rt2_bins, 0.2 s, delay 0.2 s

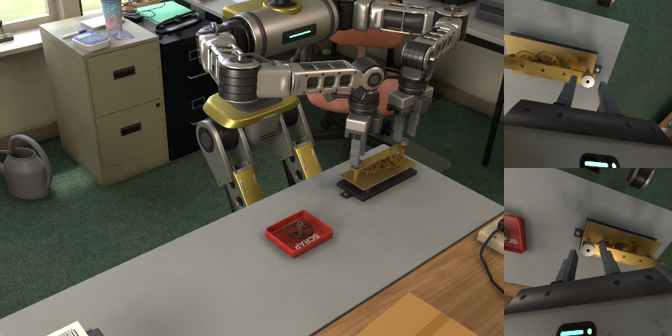R 419 -81 885, 0 0 -100, -48 87 0, 40. L 421 88 886, 0 0 -100, 2 100 0, 40. Base. Camera 1232 -1039 1634, -66 52 -54, 62 79 0

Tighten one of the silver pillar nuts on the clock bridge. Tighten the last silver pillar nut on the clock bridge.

0 111 109 144 128 128 128 92 111 147 144 128 128 128 92 128 128 128
